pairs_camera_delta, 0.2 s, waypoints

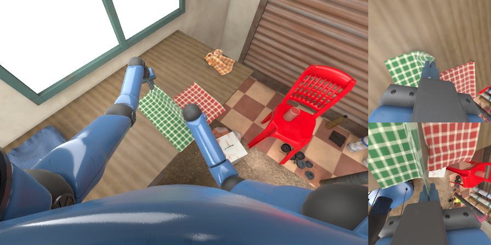R 81 20 846, 23 26 94, 69 -72 3, 6. L -197 -242 971, 10 11 99, 94 -35 -6, 2. Base. Camera 1674, 0 -47 -88

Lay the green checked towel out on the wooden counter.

R: position x=-6 y=+11 z=+5 rotation rx=+1.0 ry=+1.3 rz=-0.7 grip=-6 | L: position x=-7 y=+11 z=+6 rotation rx=+0.0 ry=+0.0 rz=+8.5 grip=-2 | base forward=+0 left=+0 turn_left=+0.0
